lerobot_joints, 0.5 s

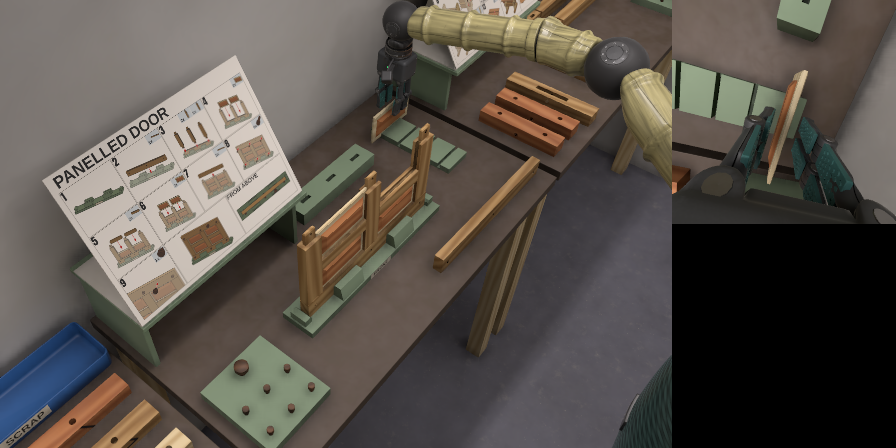R joints 106 38 51 48 -61 -76 -83, 969 -534 95, 4 0 -100, 100 -7 4, 34. Torso joints 561. Camera 285 661 1187, 38 -54 -75, -81 -58 0
{"j1.pos": 106.3, "j2.pos": 38.4, "j3.pos": 51.3, "j4.pos": 48.4, "j5.pos": -61.5, "j6.pos": -76.2, "j7.pos": -83.4, "grip.pos": 31, "t1.pos": 560.8}

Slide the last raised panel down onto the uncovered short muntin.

{"j1.pos": 106.2, "j2.pos": 38.3, "j3.pos": 51.3, "j4.pos": 48.2, "j5.pos": -61.4, "j6.pos": -76.3, "j7.pos": -83.5, "grip.pos": 0, "t1.pos": 560.8}
